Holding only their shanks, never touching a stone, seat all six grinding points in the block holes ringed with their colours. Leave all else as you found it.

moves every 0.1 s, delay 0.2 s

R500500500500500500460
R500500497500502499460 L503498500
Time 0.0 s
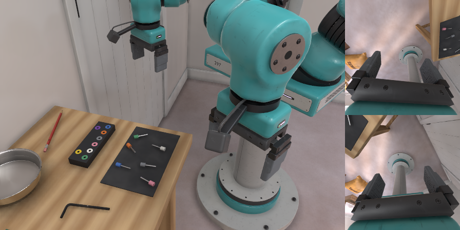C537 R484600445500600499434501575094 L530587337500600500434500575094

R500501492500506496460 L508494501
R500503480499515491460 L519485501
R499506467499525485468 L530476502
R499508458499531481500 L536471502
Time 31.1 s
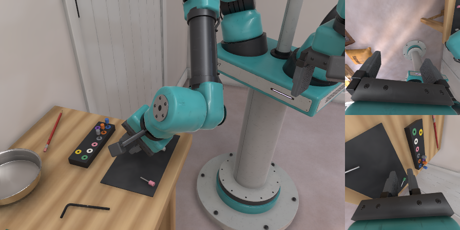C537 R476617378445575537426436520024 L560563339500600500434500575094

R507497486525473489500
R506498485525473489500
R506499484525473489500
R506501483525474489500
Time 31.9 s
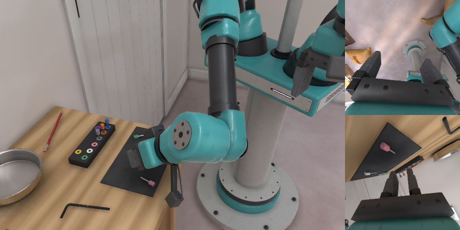C537 R481617365438566542433483427024 L560563339500600500434500575094

R502508494508490496500
R500505498503496499500
hold
hold
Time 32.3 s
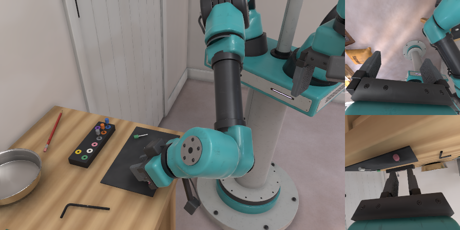C537 R482620362435564541447500415024 L560563339500600500434500575094

hold
hold
hold
hold
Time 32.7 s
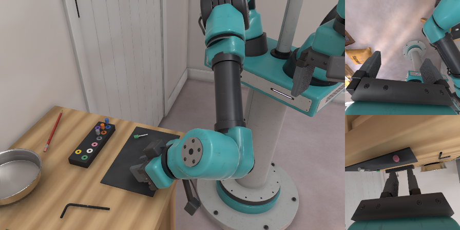C537 R482620362435564541447500415024 L560563339500600500434500575094

hold
hold
hold
hold
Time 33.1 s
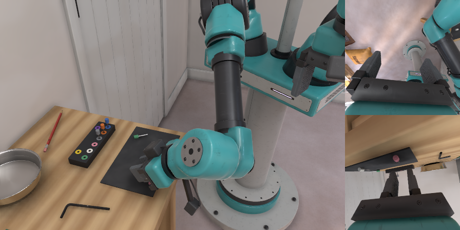C537 R482620362435564541447500415024 L560563339500600500434500575094

hold
hold
hold
hold
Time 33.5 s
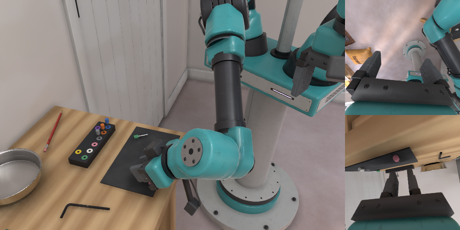C537 R482620362435564541447500415024 L560563339500600500434500575094

R500501500
R501506501500502500500
R501511503500503500500
R501513503
R501511502500502500500
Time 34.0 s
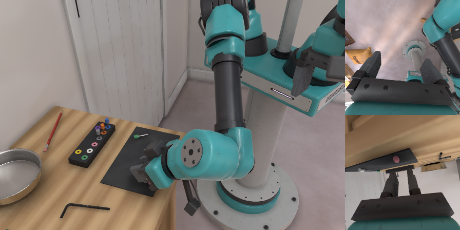C537 R483623362436564542445500417024 L560563339500600500434500575094

R501509501
R500507500
R500504500
hold
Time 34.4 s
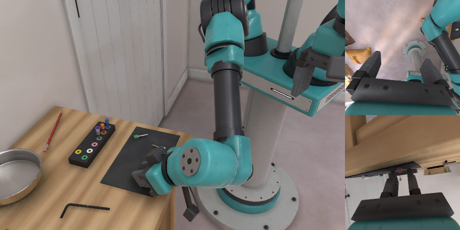C537 R483627363437564543443499418025 L560563339500600500434500575094

hold
R500499500
R500497500
R500496500
hold
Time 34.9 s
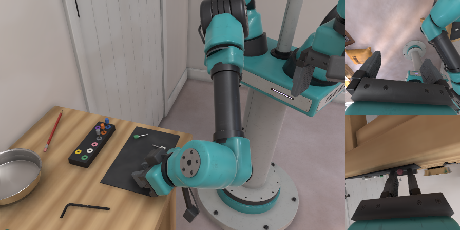C537 R483626363437564543443500418024 L560563339500600500434500575094

hold
hold
R500500500500500500476
hold
hold
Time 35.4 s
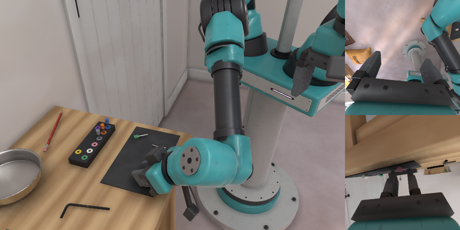C537 R483626363437564543443500418024 L560563339500600500434500575094

hold
hold
hold
R499497500499501500500
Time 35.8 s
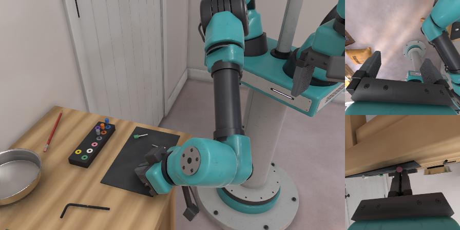C537 R483626363437564543443500418002 L560563339500600500434500575094

R498493501498503501500
R496488506491509504500
R491484512482519508500
R488483516476526511500
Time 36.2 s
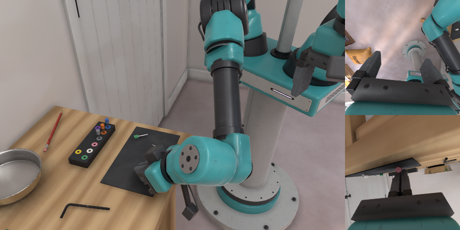C537 R482623364437565543438493422002 L560563339500600500433500575094

R488488517474529512500
R488491517474529512500
R488493516474529512500
R488494515473529513500
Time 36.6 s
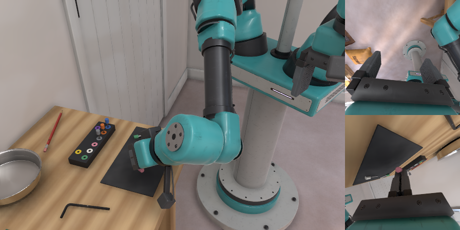C537 R477617371443570543418457462002 L560563339500600500434500575094

R488496513473529513500
R488497512473529513500
R488498512473529513500
R488498511474528512500
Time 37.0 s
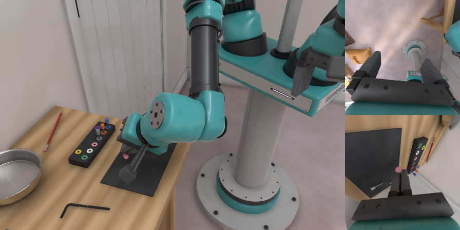C537 R472616377446575539422438512002 L560563339500600500434500575094

R487499510473529512500
R486499509473529512500
R485500508474529512500
R484499507473529513500
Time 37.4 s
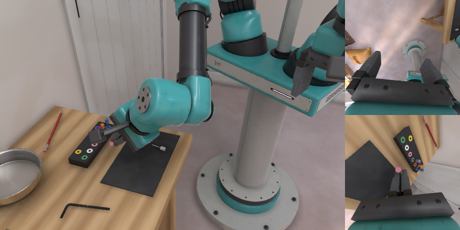C537 R467615381447578532452441565002 L560563339500600500434500575094

R484500507473529513500
R484500507473528513500
R483501506474528512500
R485502505478524510500
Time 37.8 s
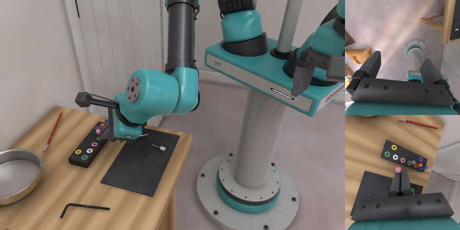C537 R460615385443579525498469595002 L560563339500600500434500575094

R490502504484517507500
R494503503491510504500
R497501501497504502500
hold
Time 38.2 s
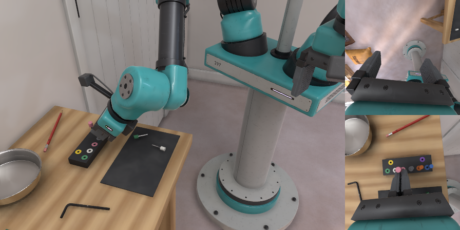C537 R454616387440577521530498595002 L560563339500600500434500575094

hold
hold
hold
R500509500500500500507
R500517500
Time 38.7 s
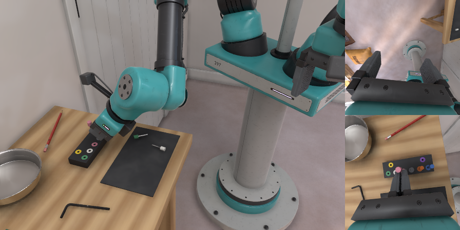C537 R454616387439577521532500595002 L560563339500600500434500575094

R500519500
R501515500
R501512500499500500500
R500508500
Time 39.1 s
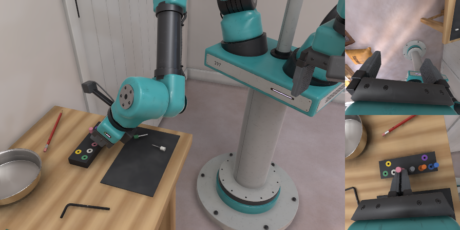C537 R454624387439577521532500595003 L560563339500600500434500575094

R500506500
R500504500
R500502500
hold
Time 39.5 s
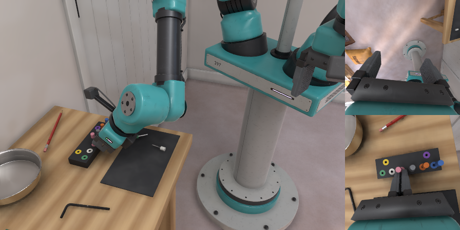C537 R454626387439577520532500595003 L560563339500600500434500575094

hold
hold
hold
hold
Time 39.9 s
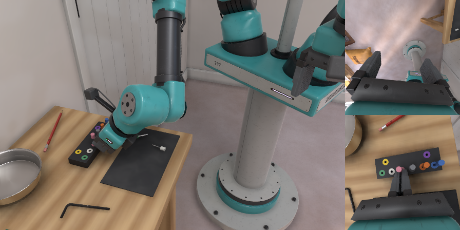C537 R454626387439577520532500595003 L560563339500600500434500575094

hold
hold
hold
hold
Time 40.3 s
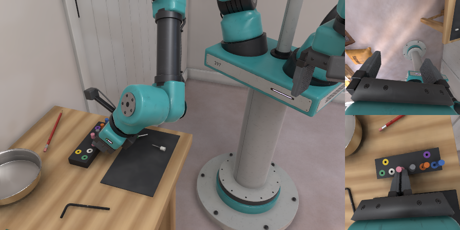C537 R454626387439577520532500595003 L560563339500600500434500575094

R500501500500500500509
hold
R500501500501500500509
R500500500501500500509
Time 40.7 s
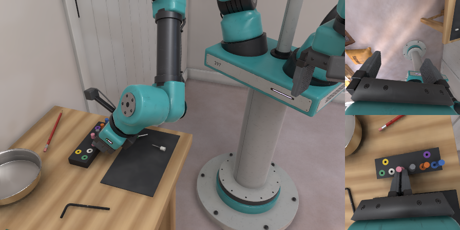C537 R454626387439577520532500595003 L560563339500600500434500575094

R500501500
R500501500500500500509
R500503500
R500504500
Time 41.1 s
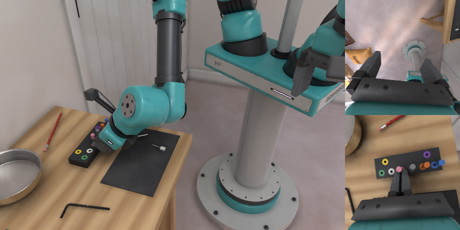C537 R454626387439577521532500595003 L560563339500600500434500575094

R501505500
R503506500
R504507499
R504506499500500499497
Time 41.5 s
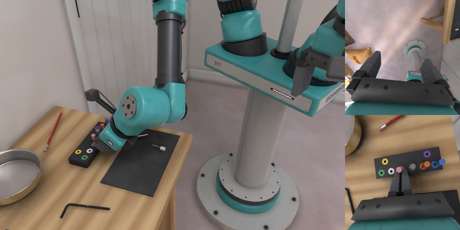C537 R455627387439576521532500595002 L560563339500600500434500575094

hold
hold
R500502500
hold
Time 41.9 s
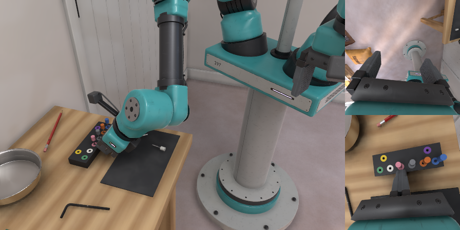C537 R456628386439576521532500595000 L560563339500600500434500575094

hold
R500500500500500500500
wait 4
R504497499501498500524
R509494499504494499500
R516490501512485497500
R521489503521476495500
R522489504525472494500
